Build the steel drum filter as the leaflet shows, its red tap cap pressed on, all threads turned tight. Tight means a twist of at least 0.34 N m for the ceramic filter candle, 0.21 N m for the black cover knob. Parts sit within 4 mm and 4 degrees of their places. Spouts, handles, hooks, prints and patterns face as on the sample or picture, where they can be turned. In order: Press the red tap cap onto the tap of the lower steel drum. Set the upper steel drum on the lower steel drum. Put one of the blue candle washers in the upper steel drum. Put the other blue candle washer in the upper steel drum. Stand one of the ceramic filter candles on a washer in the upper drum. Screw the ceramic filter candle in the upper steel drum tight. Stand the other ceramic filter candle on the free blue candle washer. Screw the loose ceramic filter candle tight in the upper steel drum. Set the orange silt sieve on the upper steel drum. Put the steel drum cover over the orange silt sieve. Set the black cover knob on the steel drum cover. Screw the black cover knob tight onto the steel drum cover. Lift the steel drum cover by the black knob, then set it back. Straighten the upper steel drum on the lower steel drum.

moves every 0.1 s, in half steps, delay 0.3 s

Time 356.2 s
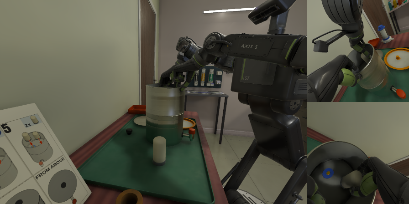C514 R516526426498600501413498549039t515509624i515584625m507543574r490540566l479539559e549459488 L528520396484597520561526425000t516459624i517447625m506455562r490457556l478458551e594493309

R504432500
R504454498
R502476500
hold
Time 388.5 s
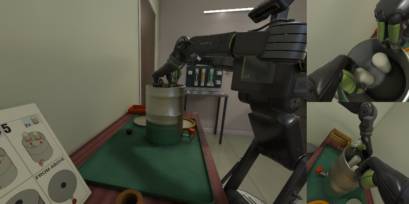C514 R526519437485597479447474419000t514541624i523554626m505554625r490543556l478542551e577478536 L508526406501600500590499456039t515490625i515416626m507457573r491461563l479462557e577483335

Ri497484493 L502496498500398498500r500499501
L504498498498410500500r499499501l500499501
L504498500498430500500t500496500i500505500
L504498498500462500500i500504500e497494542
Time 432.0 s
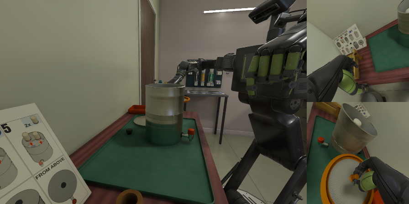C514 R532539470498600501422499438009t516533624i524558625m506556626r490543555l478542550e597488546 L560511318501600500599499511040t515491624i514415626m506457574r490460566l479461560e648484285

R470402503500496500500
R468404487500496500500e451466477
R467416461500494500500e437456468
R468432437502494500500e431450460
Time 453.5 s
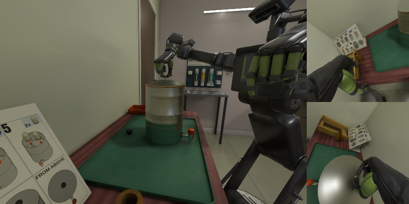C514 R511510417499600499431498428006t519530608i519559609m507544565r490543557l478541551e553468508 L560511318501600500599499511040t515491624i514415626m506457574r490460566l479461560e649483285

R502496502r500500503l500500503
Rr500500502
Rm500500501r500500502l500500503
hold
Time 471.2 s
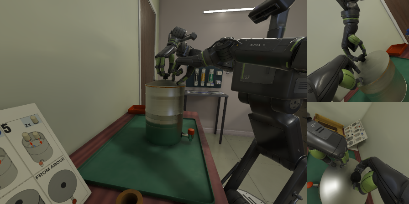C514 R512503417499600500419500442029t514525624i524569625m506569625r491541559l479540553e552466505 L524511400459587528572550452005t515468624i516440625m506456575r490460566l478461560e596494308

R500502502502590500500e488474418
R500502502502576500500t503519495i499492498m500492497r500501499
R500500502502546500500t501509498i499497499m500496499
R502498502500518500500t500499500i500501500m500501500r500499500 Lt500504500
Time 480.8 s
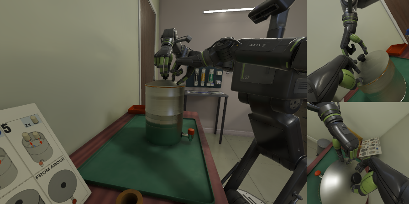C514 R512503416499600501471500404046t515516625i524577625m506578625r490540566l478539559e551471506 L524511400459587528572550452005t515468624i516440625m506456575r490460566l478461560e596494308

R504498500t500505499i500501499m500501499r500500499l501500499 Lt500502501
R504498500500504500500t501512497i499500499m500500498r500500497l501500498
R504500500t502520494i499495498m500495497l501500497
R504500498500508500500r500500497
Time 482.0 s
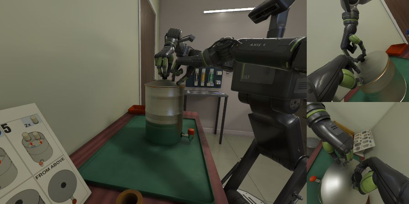C514 R512504416499600500436499423029t515526624i524568625m506571625r490540559l479540554e553468507 L524511400459587528572550452004t514467624i516440625m506456575r490460566l478461560e596494308

R502502502500604500500t502518495r500501498l500501499
R502502502500600500500
R502502502502588500500
R504502502502574500500t501518495r499502499l500501499e492484428
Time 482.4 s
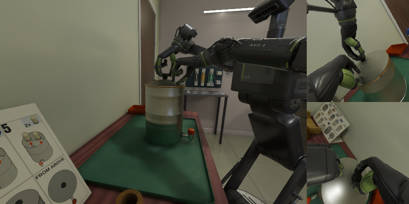C514 R512504416499600500401499488029t515526624i524568625m506572625r490541558l478541552e551459497 L524511400459587528572550452004t516467624i516440625m506456575r490460566l478461560e596494308

R504502504502546498500 Lt499503501
hold
hold
R504500504t501515496i499493498m500490497 Lt498502501
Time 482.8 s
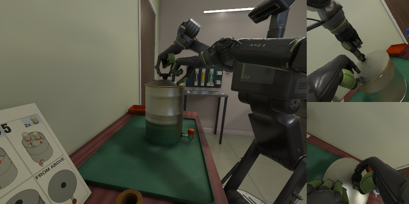C514 R512504416498600500411499545029t515526624i524569625m506572625r490542556l478542551e549453482 L524511400459587528572550452004t516467624i516440625m506456575r490460566l478461560e596494308

R504498504500498500500t500506499i499497500m500496499
R504498502t500499500i500501500m500501500
R504496502500494500500t500497500i500503500m500503500 Lt498503500
R504498500500474498500t500496500i500504500m500504500
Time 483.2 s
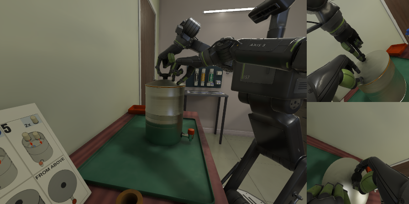C514 R512503416499600501412499548029t515526624i524568625m506572625r490543556l478542551e549453479 L524511400459587528572550452004t516467625i516440625m506456575r490460566l478461560e596494308

R502498502500450498500t499492500i500507500m500506500r500498504l501498502
R502498502500428500500m500505500r500499504l500499502e508514564
R502496502500412500500m500501500r500498507l500499504
R502496502500400500500l500499503
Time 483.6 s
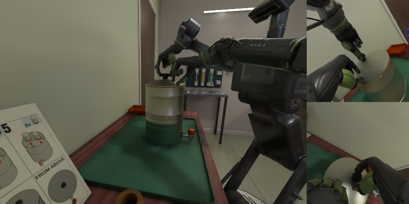C514 R512503416500600501407499536037t515522624i524573625m506575625r490543556l478542551e549453482 L524511400459587528572550452004t515467624i516440625m506456575r490460566l478461560e596494308

R502498500500394500500r500500504l501498505e512544576
R502500500498396500500r500500502l501499504 Lt500502500
R502498500498402500500r500500502l501499503
R502498500500406500500 Lt501502501
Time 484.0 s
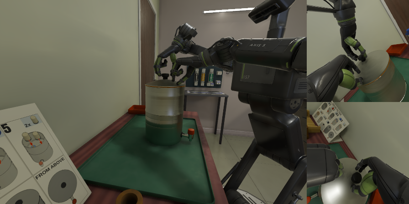C514 R512503416500600501405500469046t514517624i524578625m506578625r490541563l478540555e551458497 L524511400459587528572550452004t514467624i516440625m506456575r490460566l478461560e596494308

R502496498500406500500r500500502l500500501 Lt501502501
R502498500498414500500e486528486
R502500500498426500500t501502500i500498500m500498500 Lt501502501
R504498500500454500500t501511500i500489500m500488500
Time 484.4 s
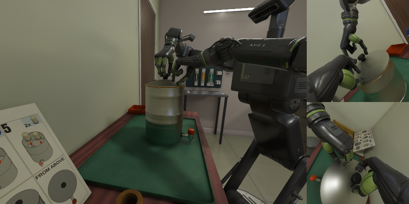C514 R512504416499600502450501413046t514516624i524578625m506578625r490541565l479539559e552468506 L524511400459587528572550452005t514468624i516440625m506456575r490460566l478461560e596494308

R504498500500482500500 Lt501502500
R502498500500498502500t500501500i500501500m500501500
Rt501507499i499503500m500503499r500500498l501500499
R504498498500504500500t502515497i499499499m500499498r500500497l501500497
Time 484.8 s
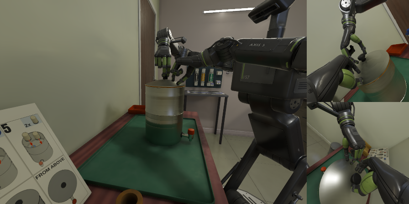C514 R512504416500600501492501400037t515519624i524571625m506571625r490541566l478539559e549473503 L524511400459587528572550452004t514468625i516440625m506456575r490460566l478461560e596494308

R504500498500504500500t502519495i499494498m500494497r500500497 Lt502501501
R502502498500520500500m500495498r500500497l501500497
R502502498500542500500t502519495i500492499m500489498r500500497l501500498
R504500498500564500500l500500498 Lt503500500
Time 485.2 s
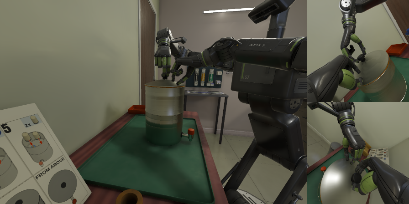C514 R512504416499600500491500400032t514524624i523570625m506571624r490541564l479539557e550473503 L524511400459587528572550452005t514468624i516440625m506456575r490460566l478461560e596494308

R504502498500582500500r500500497l500500498e514464510
R502502498500594500500i499494499m499489497l500500498
R502502500500596500500r500501497l500501498
R502502500502598500500r500501497l500501498
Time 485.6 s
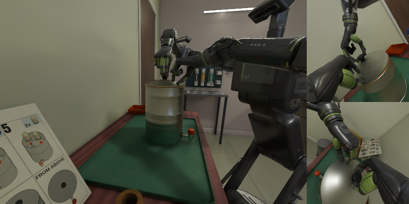C514 R512504416499600500457500410029t514525623i524567625m507571625r490540561l479539555e551471506 L524511400459587528572550452004t514467624i516440625m506456575r490460566l478461560e596494308

R502502502502606500500e490452438
R502502502500608500500
R502502502500604500500i499493498r500501499l500501499
R502502502502592500500e488472414
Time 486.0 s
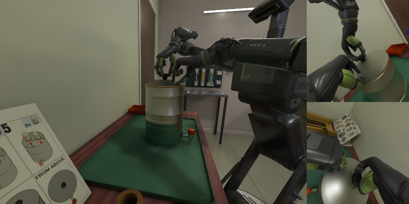C514 R512504416500600500408500461029t515525623i524568625m506571625r490541558l479540552e552462503 L524511400459587528572550452004t516467624i516440625m506456575r490460566l478461560e596494308

R504502502502578500500
R506502502502558500500t501510498i499496499m500494498
R506500502t500501500i500499500m500499500 Lt499502501
R504498502t500498500i500502500m500502500r500499500
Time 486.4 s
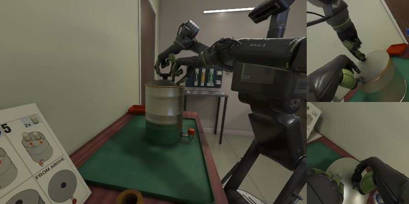C514 R511504416499600500405499530029t515526624i523568625m506571625r490542556l478541551e550454486 L524511400459587528572550452004t517467624i516440625m506456575r490460566l478461560e596494308

R504498502500498500500t500496500i500503500m500503500
R504498502500486500500t500493500i500506500m500505500r500499502l500499501 Lt499502501
R502498502500466500500t500493500i500507500m500505500r500500504l500499503
R502498502500442500500m500503500r500499504e507508552 Lt499502500
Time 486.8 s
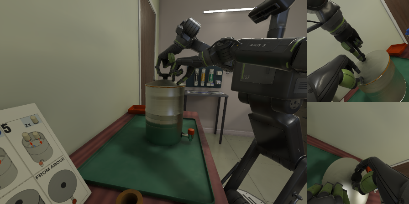C514 R512503416499600501412499547033t515524624i524570625m506574625r490542557l478541551e549452480 L524511400459587528572550452004t516467625i516440625m506456575r490460566l478461560e596494308

R502498502500422500500m501500500r500499506l501499506 Lt498503500
R502496502500408500500m500499500l501499504
R502498502500398500500m500499500r500500504l500500503e510542580
R502498502500394500500l500500502
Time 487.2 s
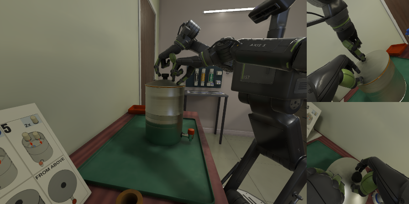C514 R512504416499600501401499517046t515517624i524577625m506578625r490540560l478540554e550453486 L524511400459587528572550452003t516466625i516440625m506456575r490460566l478461560e596494308

R502498500500398500500r500500502
R502498498498404500500e503540532
R502498498498406498500l500500501
R502496500500408500500
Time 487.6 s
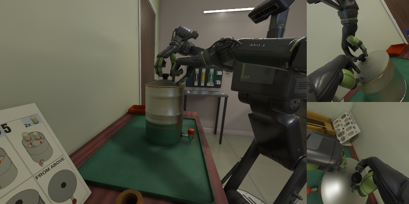C514 R512503416499600502417500445046t515517624i524578625m506577625r490540565l478539558e552461502 L524511400459587528572550452004t515468624i516440625m506456575r490460566l478461560e596494308

R502498500500418500500
R502498498500436500500t500506500i500493500m500493500
R502498500500464500500t500511500i500489500m500488500
R504498500t500507501i500489501
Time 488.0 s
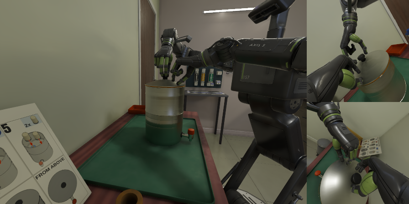C514 R512504416499600501470501404046t515517624i524578625m506577625r490540566l478539559e552470506 L524511400459587528572550452004t515467624i516440625m506456575r490460566l478461560e596494308

R504498500500502502500t500502500i500503500m500502500r500500499
Rt501508498i499503499m500502498r500500498l501500498 Lt501502500
R504502500500504500500t502516496i499499498m500497497r500500497
R502502498500508500500t502519496i499494499m500494498r500500497l501500497e502494502
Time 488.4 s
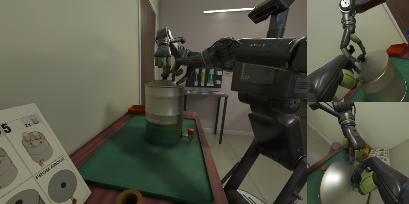C514 R512504416499600501493501400032t514521625i524567626m506569626r490540566l478539559e549473503 L524511400459587528572550452004t514467624i516440625m506456575r490460566l478461560e596494308

R502502498500528500500t502519495i500492499m500491498r500500497e508488512
R502502496500550500500t502519495i500493499m500490498r500500497l501500498 Lt502501501
R504502498500572500500m500488497r500500497l500500498
R502502498500588500500r500500497l500500498
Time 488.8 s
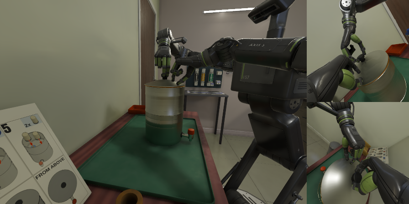C514 R512504417499600501486501401030t515525624i523568624m506571624r491540563l479539557e550472503 L524511400459587528572550452005t514468624i516440625m506456575r490460566l478461560e596494308

R502504498500596500500r500500497l500500498e508456490 Lt502501501
R502504500500598500500m499488497l500501498
R502504500500602500500 Lt502502501
R502504500500608500500i499493499r499501499l500501498e488454430
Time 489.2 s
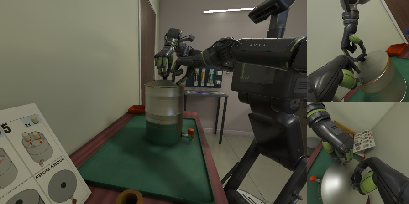C514 R512504416499600501436500423029t514525623i524568624m507571625r491540560l479539554e553467506 L524511400459587528572550452004t514467624i516440625m506456575r490460566l478461560e596494308

R502504502502606500500 Lt502502500
R504504502502598500500
R504504502502588500500r500501499l500501499e490476418
R504504502500572500500 Lt500502500
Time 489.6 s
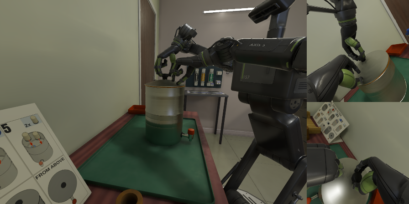C514 R512504416499600500401499488029t515526623i524568625m506571625r490540558l479541552e552457497 L524511400459587528572550452004t515467625i516440625m506456575r490460566l478461560e596494308

R506502502500546500500
Ri499492498r500502499
hold
R504504502 Lt499502501
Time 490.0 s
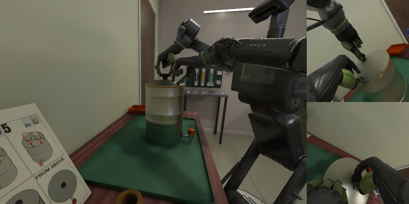C514 R511504416499600500410499544029t515526623i524568625m506571625r490541557l478542551e550452482 L524511399459587528572550452004t516467624i516440625m506456575r490460566l478461560e596494308

Rt502515497i499493498m500489497
R504502502t501506499i499497499m500495499 Lt499501501
Rt500499500i500501500m500501500
R504500502t500497500i500503500m500503500
R504498502500496498500t499495500i500504500m500504500
R504498502500478500500t499493500i500507500m500506500r500498504l500499503 Lt499502500
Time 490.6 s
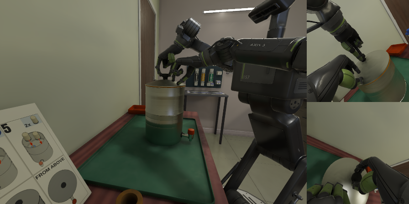C514 R512503416499600500412499548030t516525624i524569625m507572625r490543556l478542551e550451480 L524511400459587528572550452004t516467625i516440625m506456575r490460566l478461560e596494308

R502498502500456500500i500508500r500499504
R500498502500432500500i500505500m500502500r500498507l501498506e508512560
R500498502500414500500t500498500i500501500m500499500
R502498502500402500500r500499505l500500503
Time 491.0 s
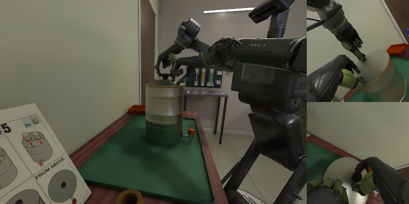C514 R512504416499600501407499537042t515519624i524575625m507577625r490542558l478541552e550452481 L524511400459587528572550452004t516467625i516440625m506456575r490460566l478461560e596494308

R504498500500396500500r500500502l500500502e512540576 Lt499502500
R502498500498396500500r500500502l500500502
R502496500498402500500
R502498500500404500500
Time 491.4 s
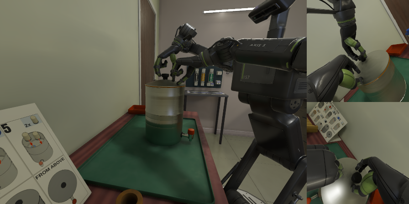C514 R512504416500600501404500473046t515517624i524578625m507577625r490540564l478540557e552457496 L524511400459587528572550452004t515467624i516440625m506456575r490460566l478461560e596494308

R502498500500406500500
R502498500498412500500
R502498500498424500500e484526480
R504498498500446502500t500511500i500489500m500488500
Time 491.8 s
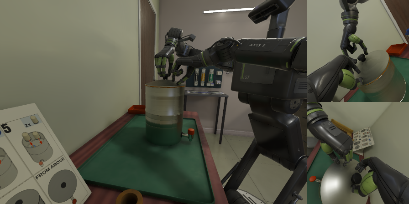C514 R512504416499600501447501415046t515517624i524578625m507577625r490540566l479539559e553466506 L524511400459587528572550452004t515467624i516440625m506456575r490460566l478461560e596494308

R504498498
Rt500501500i500499500m500499500
R504498500500502500500t502503499i499504500m500504499r500500499 Lt501502501
R502500500500504500500t502511498i499501500m499500498r500500497l500500498
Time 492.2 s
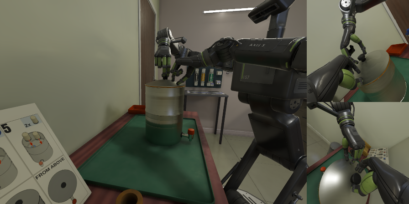C514 R512504416499600500492500400037t514519624i524572625m507571625r490540566l479539559e550472503 L524511400459587528572550452004t514467624i516440625m506456575r490460566l478461560e596494308

R502500500500504500500t503520495i499494498m499494497l501500497
R502500498500516500500t502518496r500500497 Lt502502501
R502502496500536500500t502519496i500492499m500490498r500500497l501501498
R504502498500558500500t502518496r500500497l500500498 Lt503501501
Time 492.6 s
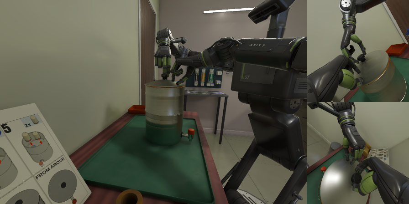C514 R512504416499600500491500400033t514523624i523571625m506571624r490540564l478540558e550472503 L524511400459587528572550452004t514467624i516440625m506456575r490460566l478461560e596494308

R504502498500578500500m500489498r500500497l500500498e516464514
R502502498500588500500t502518495r500500497l500500498
R502502500500590500500i499494498l500501498
R502504500500594500500r500501498l500501498 Lt503502500
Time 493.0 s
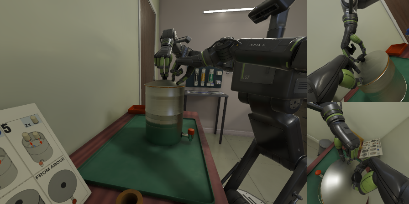C514 R512504416499600500460500408029t514526624i524568625m506571625r490540560l479540555e552470506 L524511400459587528572550452004t514467625i516440625m506456575r490460566l478461560e596494308

R502504500502602500500
R502504502502606500500e488452426
R502504502500604500500m500488496r499501499l500501499
R502502502500598500500 Lt501502500
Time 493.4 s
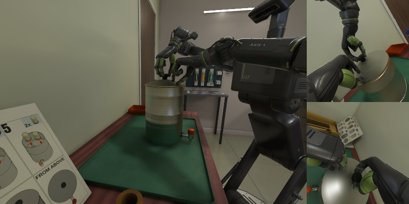C514 R512504416499600500411499454029t514526624i524568625m506571625r491541558l479541552e553461504 L524511400459587528572550452004t515467625i516440625m506456575r490460566l478461560e596494308

R504502502502586500500e492478418
R504502502502570500500r500501499
R504502504502540500500 Lt500502501
R504502502500514500500 Lt499502501
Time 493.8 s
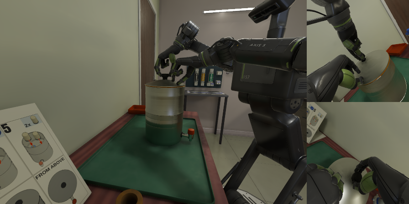C514 R512504416499600500403499525029t515526624i524568625m507571625r490542557l478542551e551453488 L524512400459587528572550452004t516467624i516440625m506456575r490460566l478461560e596494308

hold
Lt499503501
R504502502t502513497i499495499m499491498r500501500
Rt500504499i500498499m500497499r500501500 Lt499502500
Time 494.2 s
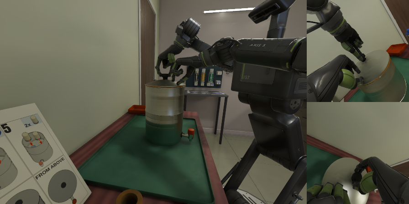C514 R512504416499600500412499548029t515526624i524568625m507571625r490542556l478542551e550451479 L524511400459587528572550452004t516467624i516440625m506456575r490460566l478461560e596494308

R504500502500498500500t500499500i500501500m500501500r500499500 L502502500
R504498502t499497500i500503500m500503500r500499500
R504498502500494500500t499495500i500505500m500505500 L500502502
R504498502500474500500t499492500i500507500m500506500r500499504l501498502 L500504502t499503501
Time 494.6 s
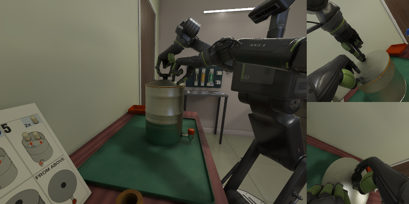C514 R512504416499600500412499548030t515526624i524569625m506572625r490543556l478542551e550451479 L524511400459587528572550452004t516467624i516440625m506456575r490460566l478461560e596494308

R502496502500450500500i499507500l500499503
R500498502500428500500t500496501i499503501m500500501r500499507l500498506e508514564
R500498502500412500500 Lt498504501
R502498502500400500500r500500504l500500503
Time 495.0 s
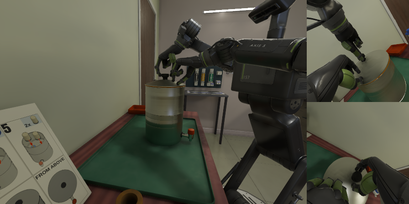C514 R512504416499600500406499535043t514519624i524576625m506578625r490541558l479541552e550451482 L524512400459587528572550452003t516466624i516440625m506456575r490460566l478461560e596494308

R502498502500396500500l501500502e510544576 Lt499505501
R502498502498398500500r500500502 L500504500t499505501
R500498500498402500500
R500498500500406500500l500500501
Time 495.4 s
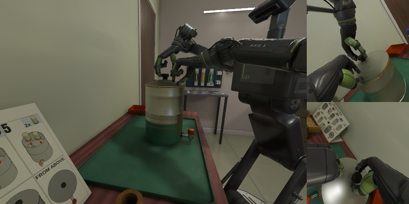C514 R512504416499600501405500469046t514517625i523578626m506577626r490541564l478540558e552457497 L524512400459587528572550452003t515466624i516440625m506456575r490460566l478461560e596494308

R502498498500410500500e490534500
R502498498498416500500 Lt500505501
R502498500498426500500t500502500i500498500m500498500
R502498500500450500500t500511500i500488500m500489500
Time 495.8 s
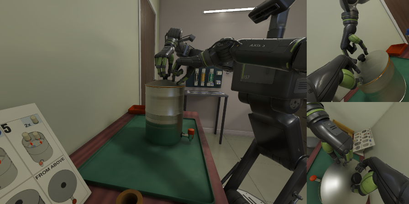C514 R512504416499600501449501414046t515517625i523578626m506577626r490540566l479539559e553466506 L524512400459587528572550452003t515467624i516440625m506456575r490460566l478461560e596494308

Rt501506499i500497499m500496499
Rt501513498i500495499m500495498r500500497l500500498
R504498500t502520495i499496498m500495497 Lt500506502
R504500500500502500500t502520495i499494499m500494498r500500497l501500497
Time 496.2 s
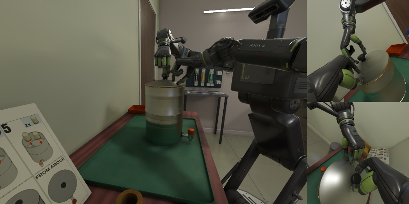C514 R512504416500600501492501400037t514520625i523571626m506571626r490540566l479539559e550472503 L524512400459587528572550452004t515467624i516440625m506456575r490460566l478461560e596494308

R504500498500504500500t503521494i499492498m499490497r500500497
R504500496500518502500t502520495i500493499m499489497l501501498
R502502496500540502500r500500497l500500498e512480516
R502502498500564500500r500500497l500500498 Lt501506501
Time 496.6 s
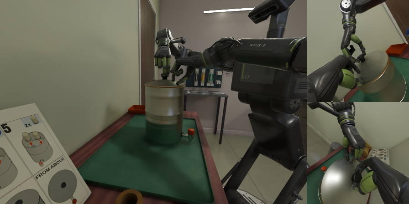C514 R512504417500600500491500400030t514524624i523568624m506571624r490540563l479539557e550472503 L524511400459587528572550452004t514467625i516440625m506456575r490460566l478461560e596494308

R502502498502582500500l500500498 Lt502506501
R502502498502590500500m500489497r500501497l500501498
R502502500500590500500
R502502500500594500500
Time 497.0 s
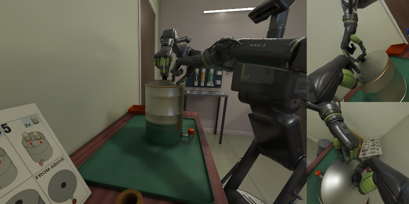C514 R512504416499600500457500410029t514525624i523567625m506570625r491540559l479540554e552469506 L524511400459587528572550452003t514467625i516440625m506456575r490460566l478461560e596494308

R502504502500596500500r499501499l500501498e495454448
R502504502500596502500 Lt501507501
R504502502502588502500
R504502502502572500500t502518495m500488496r500501499
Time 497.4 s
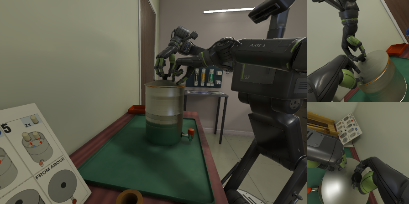C514 R512504416500600500410500456029t514525624i524567625m506571625r491541557l479541552e553460503 L524512400459587528572550452003t515467624i516440625m506456575r490460566l478461560e596494308

R504502502502544500500
Lt500507502
Lt499507502
hold
